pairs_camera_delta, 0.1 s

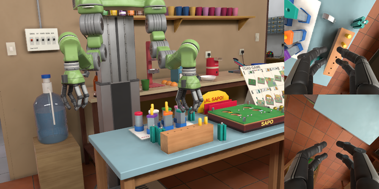R -275 46 1040, 5 98 20, 86 6 -51, 23, tips 18 -19 146, 18 20 147, -18 19 147, -18 -20 147. L 205 63 1094, 5 98 21, 73 11 -67, 24, tips 18 20 147, 18 -20 147, -18 -20 147, -18 20 147. Base. Camera 1236, -5 -98 -20

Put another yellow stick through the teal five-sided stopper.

R: position x=+0 y=+0 z=+0 rotation rx=+0.0 ry=+0.0 rz=+0.1 grip=+1 thumb thumb_x=+0 thumb_y=+0 thumb_z=+0 index index_x=+0 index_y=+0 index_z=+0 middle middle_x=+0 middle_y=+0 middle_z=+0 ring ring_x=+0 ring_y=+0 ring_z=+0 | L: position x=+26 y=+12 z=-23 rotation rx=-0.8 ry=+0.1 rz=-0.3 grip=-1 thumb thumb_x=+0 thumb_y=-1 thumb_z=+0 index index_x=+0 index_y=+0 index_z=+0 middle middle_x=+0 middle_y=+0 middle_z=+0 ring ring_x=+0 ring_y=+0 ring_z=+0 | base forward=+0 left=+0 turn_left=+0.0
